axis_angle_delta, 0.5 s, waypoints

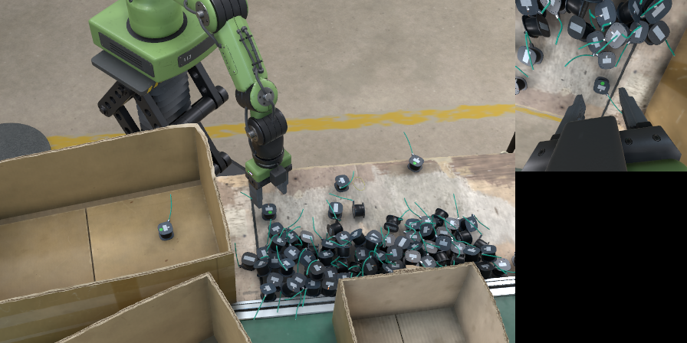R 490 -136 844, 5 -1 -100, -25 -97 0, 60. Camera 1098 -913 2148, -40 48 -78, 77 63 0

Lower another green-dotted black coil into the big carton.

position: 0.0 -0.1 -6.6
